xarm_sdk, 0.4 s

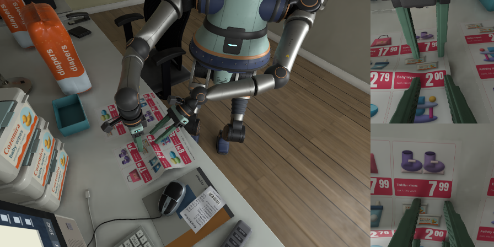R 564 -289 13, 1 0 -100, -78 -63 -1, 35. L 516 -237 15, 51 -62 -59, -77 -63 0, 35. Camera 944 -69 645, -63 -8 -77, -18 98 4
right.set_servo_cartesian([563.6, -289.0, 13.2, -179.3, -0.2, -51.2])
right.set_gripper_position(369)
left.set_servo_cartesian([516.4, -237.2, 14.9, 179.9, -53.7, -50.6])
left.set_gripper_position(376)

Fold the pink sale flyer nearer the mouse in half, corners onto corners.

right.set_servo_cartesian([558.3, -282.5, 10.2, -179.2, -0.1, -51.2])
left.set_servo_cartesian([516.5, -237.1, 12.0, 179.6, -53.4, -50.3])
left.set_gripper_position(375)
